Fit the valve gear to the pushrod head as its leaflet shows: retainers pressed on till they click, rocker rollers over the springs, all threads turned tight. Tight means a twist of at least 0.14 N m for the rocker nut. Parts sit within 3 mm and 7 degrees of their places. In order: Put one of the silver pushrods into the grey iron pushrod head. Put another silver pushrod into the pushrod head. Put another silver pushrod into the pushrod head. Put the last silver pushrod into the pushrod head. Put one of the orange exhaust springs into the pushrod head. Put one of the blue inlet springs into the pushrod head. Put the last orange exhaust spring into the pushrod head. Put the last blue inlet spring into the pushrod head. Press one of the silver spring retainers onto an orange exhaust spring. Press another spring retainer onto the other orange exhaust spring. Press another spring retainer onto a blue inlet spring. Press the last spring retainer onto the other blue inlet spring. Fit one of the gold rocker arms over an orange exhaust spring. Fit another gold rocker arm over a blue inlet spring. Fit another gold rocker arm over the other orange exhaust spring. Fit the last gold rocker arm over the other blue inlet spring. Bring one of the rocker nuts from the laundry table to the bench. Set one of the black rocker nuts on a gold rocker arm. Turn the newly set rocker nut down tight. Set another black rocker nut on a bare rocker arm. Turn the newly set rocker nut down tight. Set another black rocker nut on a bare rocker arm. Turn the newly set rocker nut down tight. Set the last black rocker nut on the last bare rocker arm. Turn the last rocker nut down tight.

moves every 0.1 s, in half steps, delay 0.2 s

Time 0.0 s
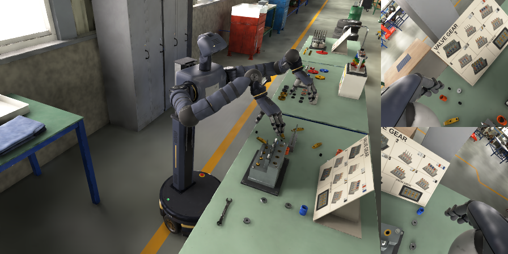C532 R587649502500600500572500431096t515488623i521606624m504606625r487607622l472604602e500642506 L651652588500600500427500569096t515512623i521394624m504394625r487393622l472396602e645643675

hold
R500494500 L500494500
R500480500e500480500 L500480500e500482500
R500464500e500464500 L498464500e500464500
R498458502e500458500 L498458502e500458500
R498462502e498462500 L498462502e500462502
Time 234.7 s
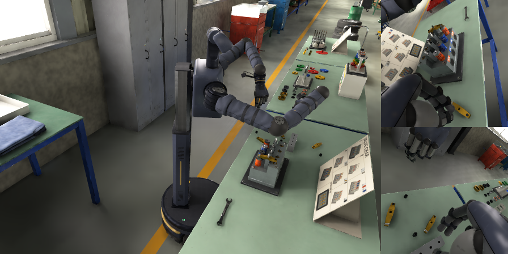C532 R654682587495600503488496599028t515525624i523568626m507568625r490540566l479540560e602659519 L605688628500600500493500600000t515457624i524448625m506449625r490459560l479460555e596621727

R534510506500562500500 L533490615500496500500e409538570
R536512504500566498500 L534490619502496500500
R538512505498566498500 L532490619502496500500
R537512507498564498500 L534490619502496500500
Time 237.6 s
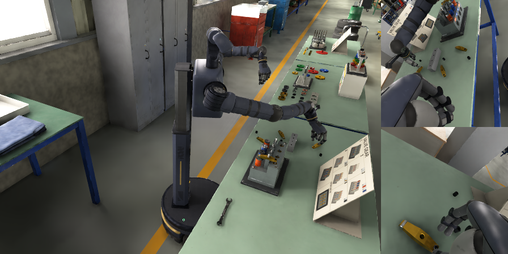C532 R696729593500600500564500423028t515525624i523568626m507569626r490540566l479540560e612670569 L627682706500600500484500599000t515457624i524448625m506449625r490459560l479460555e553644755

R500526500
R498524498
R500514498
hold
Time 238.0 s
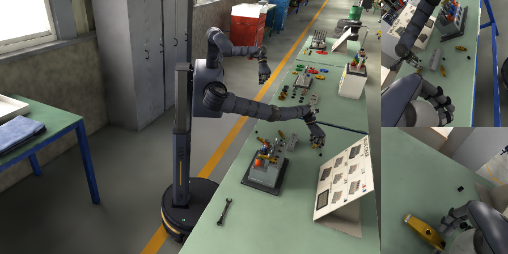C532 R696736593499600500564500423028t515525624i523568626m507569626r490540566l479540560e611672573 L627682706500600500484500599000t515457624i524448625m506449625r490459560l479460555e553644755

hold
hold
Rt500506500i500494500m500494500
hold
Ri500494500m500494500
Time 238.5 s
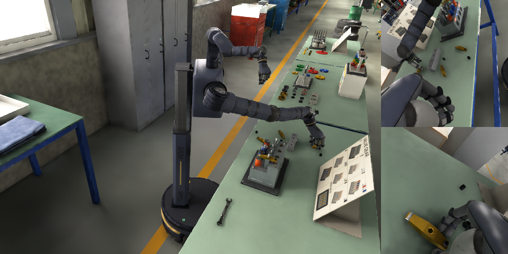C532 R696738593499600500564500423028t515525624i523568626m507569626r490540566l479540560e611673574 L627682706500600500484500599000t515457624i524448625m506449625r490459560l479460555e553644755

Rt500505500i500493500m500494500
Rt500505500i500498500m500494500
Rt501500500m500494500
Rt501503499i500496499m500499499
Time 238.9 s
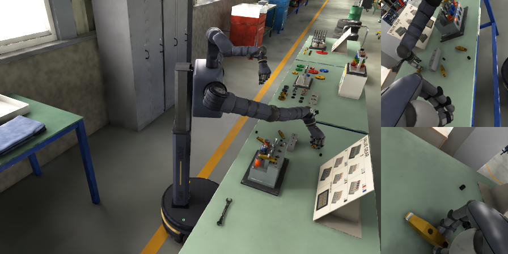C532 R696738593500600500563500423016t515531625i524562626m507562626r490540566l479540560e611673574 L627682706500600500484500599000t515457624i524448625m506449625r490459560l479460555e553644755

Rt501509497i499492498m499496498l500500499
Rt501517495i499490497m499495497r500500497l500500497
Rt502520493i498489496m499492496l501500497
R498486500r500500497
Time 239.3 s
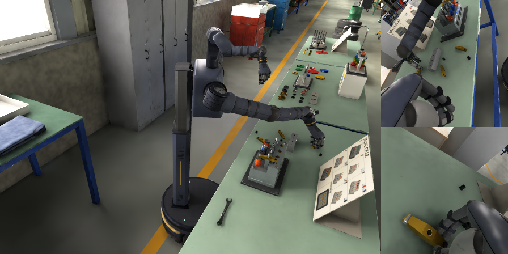C532 R696738593500600500563500423014t515531625i524560626m507559626r490540566l479540559e611673574 L627682706500600500484500599000t515457624i524448625m506449625r490459560l479460555e553644755

R498464500r500500497l501501498e509482477
R498438498500498500500t502518494l500500498e512470463
R495414495500496500500r500500497l500500498
R489398491500492500500r500500497l500500498
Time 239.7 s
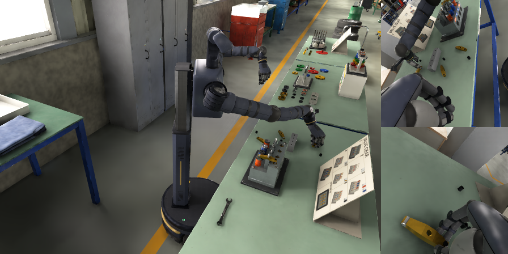C532 R696734593500600500563500423012t514532624i524560626m506558625r490540562l479540556e611671571 L627682706500600500484500599000t515457624i524448625m506449625r490459560l479460555e553644755

R480390483500486500500
R469390474500478502500r500501498l500501498
R458394465500470502500e492460396
R447404455502464502500e482460385
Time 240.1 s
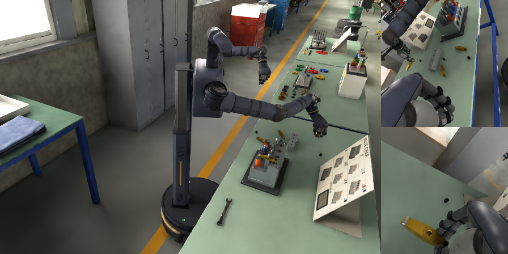C532 R693713591500600500568499427012t514532624i524559626m506558625r490540559l479540554e614663557 L627682706500600500484500599000t515457624i524448625m506449625r490459560l479460555e553644755

R434416444502456502500r500501498l500501498
R425432437500446502500
R418448432500442500500
R412464429502438502500r499502499
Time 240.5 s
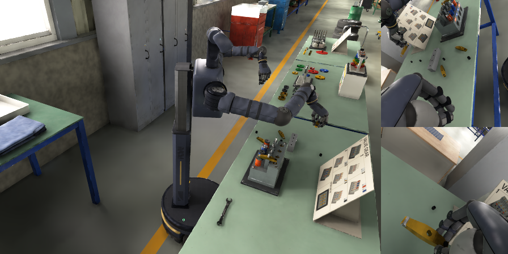C532 R682692582500600500586500448012t514532624i524559626m506558625r490541558l478541552e610656532 L627682706500600500484500599000t515457624i524448625m506449625r490459560l479460555e553644755

R408476427502436502500
R408486425500436502500e387494384
R408494425500434502500
R408500425502434502500
